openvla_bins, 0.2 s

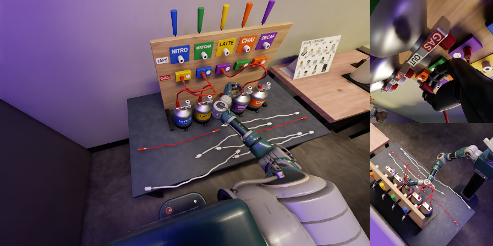R 323 -196 712, 95 -28 16, -32 -80 50, 11, tips 18 34 123, 23 61 125, 6 59 124, -10 43 56, -22 41 51. Base. Head -16 56. Camera 720, 0 -56 -83

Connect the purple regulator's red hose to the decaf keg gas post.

137 109 135 136 139 127 0 128 128 128 128 128 128 128 128 128 128 128 128 128 128 128 128 128 128 128 128
